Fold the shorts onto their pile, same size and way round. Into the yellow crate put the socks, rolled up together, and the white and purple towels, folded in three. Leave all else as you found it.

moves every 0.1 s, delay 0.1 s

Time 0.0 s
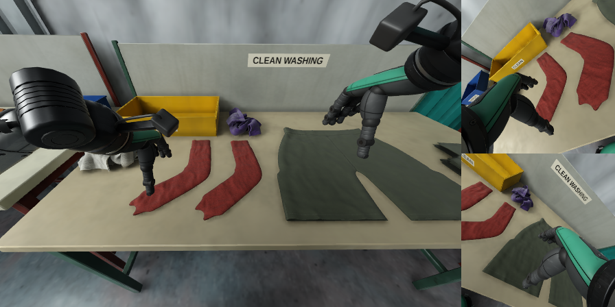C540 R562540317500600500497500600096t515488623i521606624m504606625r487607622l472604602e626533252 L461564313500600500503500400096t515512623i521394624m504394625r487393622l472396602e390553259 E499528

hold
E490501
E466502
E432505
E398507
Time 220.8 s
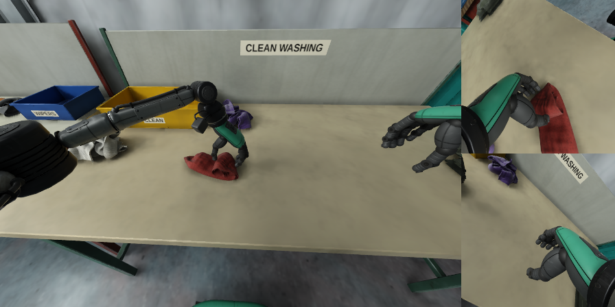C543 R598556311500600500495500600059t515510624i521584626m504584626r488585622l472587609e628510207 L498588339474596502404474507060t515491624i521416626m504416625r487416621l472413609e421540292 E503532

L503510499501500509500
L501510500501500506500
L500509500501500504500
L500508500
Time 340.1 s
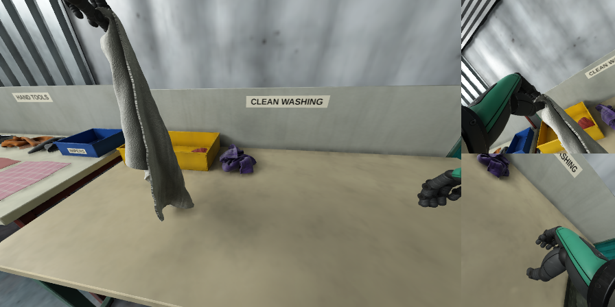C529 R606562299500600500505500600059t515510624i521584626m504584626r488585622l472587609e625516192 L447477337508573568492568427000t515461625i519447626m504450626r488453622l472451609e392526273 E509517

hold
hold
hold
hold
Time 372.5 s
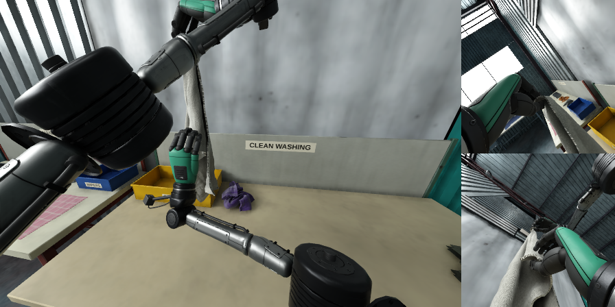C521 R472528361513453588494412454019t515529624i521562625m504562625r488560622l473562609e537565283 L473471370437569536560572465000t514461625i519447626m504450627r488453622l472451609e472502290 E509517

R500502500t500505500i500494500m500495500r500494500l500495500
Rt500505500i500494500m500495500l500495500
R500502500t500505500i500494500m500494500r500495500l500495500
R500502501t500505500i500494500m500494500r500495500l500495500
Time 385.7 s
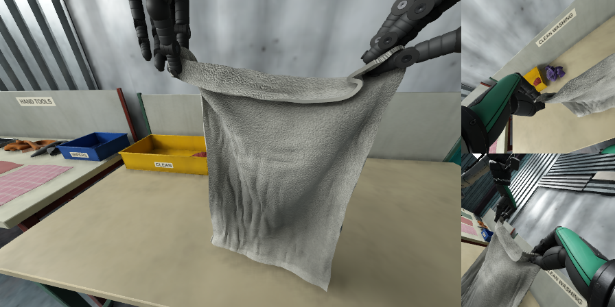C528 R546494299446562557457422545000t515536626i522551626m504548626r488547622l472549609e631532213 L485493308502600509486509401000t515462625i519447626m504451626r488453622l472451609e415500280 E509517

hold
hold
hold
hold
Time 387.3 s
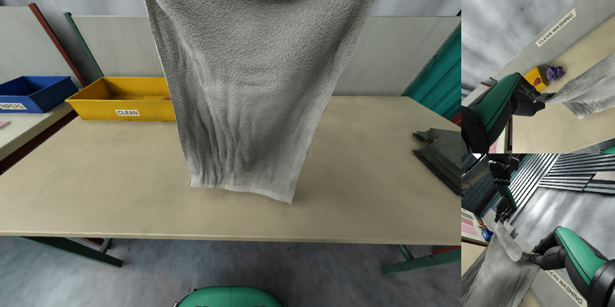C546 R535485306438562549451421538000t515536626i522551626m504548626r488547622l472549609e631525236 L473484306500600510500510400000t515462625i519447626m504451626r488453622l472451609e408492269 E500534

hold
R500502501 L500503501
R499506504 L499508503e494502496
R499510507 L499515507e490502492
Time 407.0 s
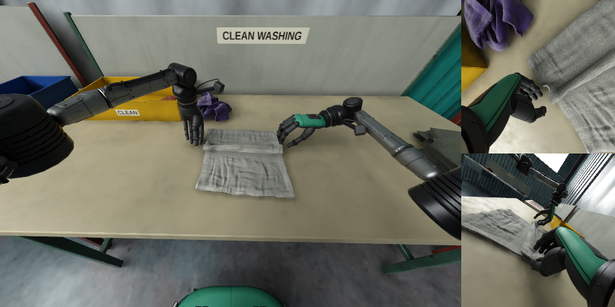C546 R555591354450586492413450505022t515528624i521566625m504565625r488566622l472568609e599556279 L471591355500581442500442419022t515472625i521435626m504435625r488434622l472432610e426533292 E500534

R507499499500501499500 L494499499
L497499499
hold
hold
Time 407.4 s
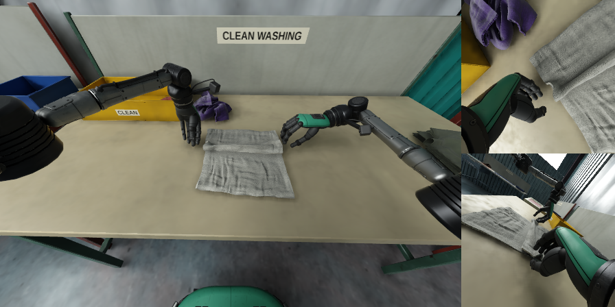C546 R557590354451587493413452506022t515528624i521566625m504565625r488566622l472568609e601556278 L469591355500583444500444417022t515472625i521435625m504435626r488434622l472432610e422533291 E500534

R500497500500502499500t500497500i500503500m500503500r500503500l500503500 L500498500t500502500i500497500m500498500r500498500l500497500
R500495500500505498500t500494500i500505500m500505500r500506500l500505500 L500495501501500500500t500505500i500494500m500495500r500495500l500494500
R500492501500508497500t500495500m500505500 L500492501503500500500i500495500m500495500
R500490502499511496500 L500490502504500500500
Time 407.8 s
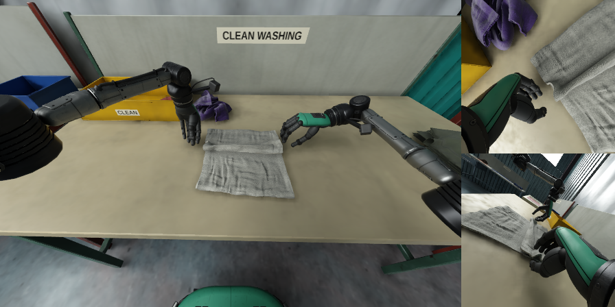C546 R557589354453588495412453510029t515525624i521569625m504569625r488570622l472571609e603556276 L469590355500583445500445417029t515475625i521431625m504431625r488431622l472428610e422533290 E500534

R500487503499513495500 L501489502504501499500
R500487503498514494500 L501489503504501499500
R500488504498514494500e516490488 L501490503505501499500
R500489504499514494500 L501490504505500499500
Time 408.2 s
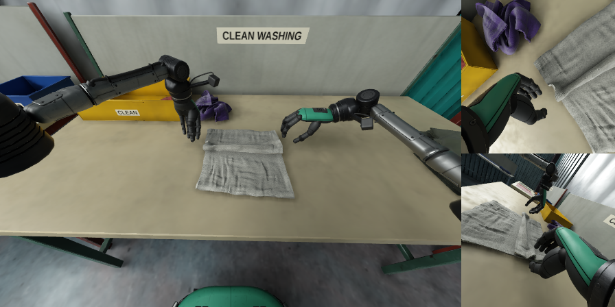C546 R558585356459591501412460527033t515523624i521571625m504571625r488572622l472573609e609555271 L470586356501586450499450414032t515477624i521429625m504429626r488429622l472427610e420531290 E500534

R500490504499514495500 L501491504505500499500
R499491505499514495500 L501491504505501500500
R499493505499514494500 L501493505505501500500
R499494505499514494500 L501494505504501499500e498494499
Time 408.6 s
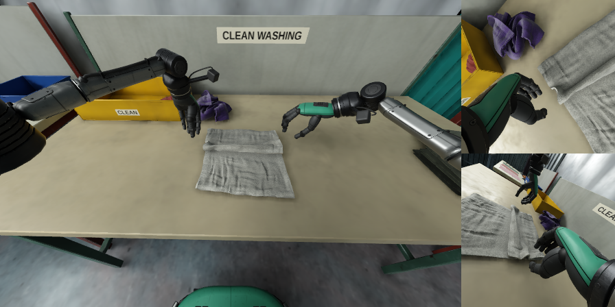C546 R558581358467594507417468545033t515523624i521571625m504571625r488572622l472573609e614551267 L470582358501590456498456410033t515477624i521429625m504429626r488429622l472427610e419530289 E500534

R499496505498514495500 L501496505504500499500
R499497506497514495500 L502497505504500499500
R498499507496514495500 L503499506504501499500
R497499508494514495500 L503500507504501499500
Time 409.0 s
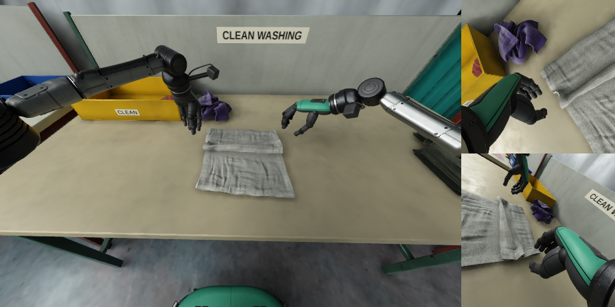C546 R558580361476597509425476562033t515523624i521571625m504571625r488572622l472573609e616548265 L471581361502592461497461408033t515477624i521429625m504429626r488429622l472427610e418528289 E500534

R496500508493514496500 L504500507504500499500
R495499508493514496500 L505500507503500500500
R493499508494513496500 L506500508503501500500
R492500509494513496500 L507500509504501499500
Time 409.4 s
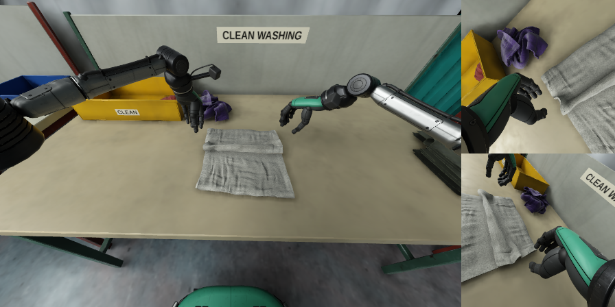C546 R556580364483599504438487577033t515523624i521571625m504571625r488572622l472573609e615545268 L472581364502594466496466406033t515477624i521429625m504429626r488429622l472427610e419528289 E500534

R492501509494513496500e490491513 L507501509504501499500
R491501509494514496500 L508502509503500499500
R490501509493514495500 L509502509503500500500
R489503510493513495500 L510502510504500500500
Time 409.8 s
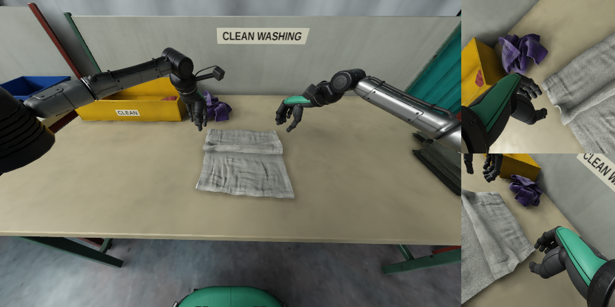C546 R553581367489599497453497588033t515523624i521571625m504571625r488572622l472573609e611543273 L475582368503595470494470405033t515477624i521429626m504429626r488429622l472427610e422529290 E500534

R488503511494513496500 L510503511504501499500
R487504511494513496500 L511504511503501499500
R487505511493514496500 L511504511503500499500
R486504511494513496500 L512504512504500500500
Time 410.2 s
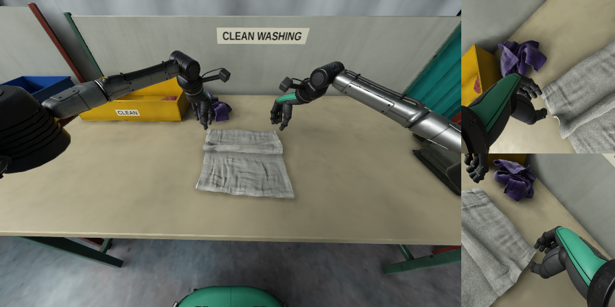C546 R548582372493599489470508595033t515523624i521571625m504571625r488572622l472573609e603541280 L480583373503597475493475403033t515477624i521429626m504429626r488429622l472427610e426530292 E500534

R487506510494512496500 L511505511504500500500
R488505509495511496500 L511505510503501499500
R491505507496509497500 L508504508502501499500
R493503505497506498500 L506503506502500500500
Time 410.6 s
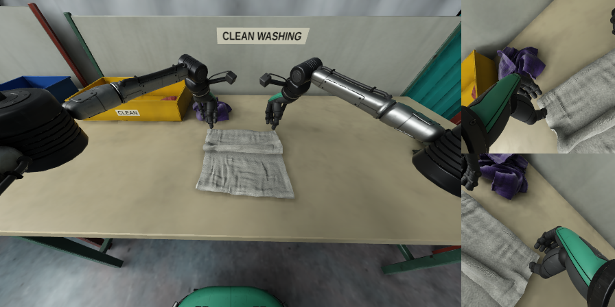C546 R543585375496598482487518598033t515523624i521571625m504571625r488572622l472573609e593539287 L484585378504598479493479403033t515477624i521429625m504429626r488429622l472427610e432532293 E500534

R496501503499503499500
R499500501 L501500500501500500500
hold
L500499500
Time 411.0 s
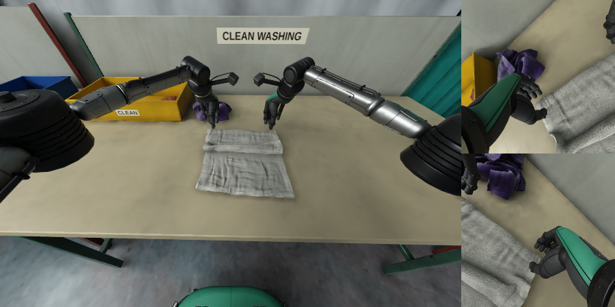C546 R542585376496598480492519598033t515523624i521571625m504571625r488572622l472573609e589539289 L485586379503598480493480402033t515477624i521429625m504429626r488429622l472427610e434532294 E500534

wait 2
R500501501 L499501501
R501503502 L499503502501500500500
R501505503501500500500 L498505504
R502507504502500500500 L498507504502500500500
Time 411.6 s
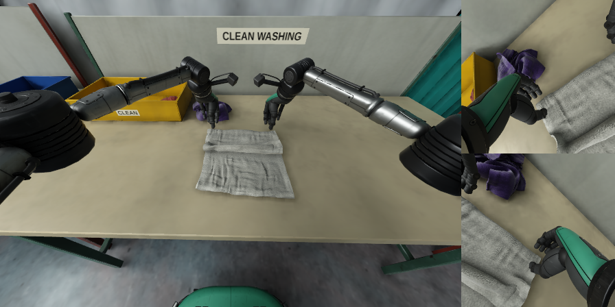C546 R542586377496598480492519598033t515523624i521571625m504571625r488572622l472573609e589539289 L485587379503598481492481402033t515477624i521429626m504429626r488429622l472427610e434533294 E500534

R501509503503500500500 L498509504502500499500
R501510502503500500500 L499510502503500499500
R500510500 L499510501
R500511500 L500511500
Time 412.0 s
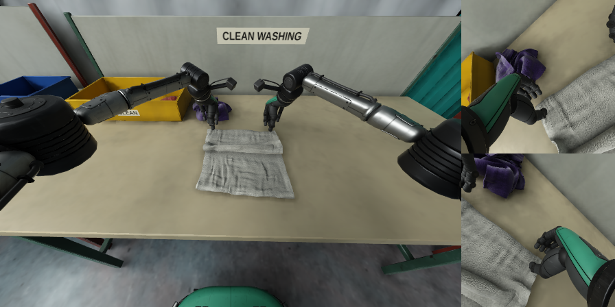C546 R543590378496599484492516598033t515523624i521571625m504571625r488572622l472573609e589541289 L484590381504599483492484402033t515477624i521429625m504429626r488429622l472427610e434535294 E500534

R500511499 L500511499
R500510499501500501500 L500510499
R500507499 L499507499501500500500
R500505499 L500505499
